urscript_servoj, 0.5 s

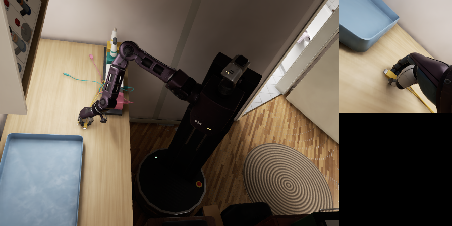R joints -13 107 -35 111 -147 44 -57, 340 -519 13, 4 2 -100, 50 -87 0, 13, tips 13 26 104, 20 51 106, 5 51 105, -8 34 53, -18 33 48. Torso joints 669. Base. Camera 1033 5 1290, -63 -13 -77, -47 85 24
servoj([-0.2324, 1.8605, -0.6177, 1.9303, -2.5688, 0.7593, -0.9974])
rq_move(215)
set_thumb([0.013, 0.026, 0.104])
set_index([0.020, 0.051, 0.106])
set_middle([0.005, 0.051, 0.105])
set_ring([-0.008, 0.034, 0.053])
set_little([-0.018, 0.033, 0.048])
set_torso([0.669])
set_base([0.000, 0.000, 0.0000])

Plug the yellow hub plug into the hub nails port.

servoj([-0.1157, 2.0688, -0.8049, 2.0052, -2.4299, 0.6708, -0.8736])
rq_move(253)
set_thumb([0.015, 0.047, 0.096])
set_index([0.018, 0.041, 0.102])
set_middle([0.004, 0.040, 0.100])
set_ring([-0.008, 0.034, 0.051])
set_little([-0.018, 0.034, 0.045])
set_base([0.000, 0.000, 0.0002])
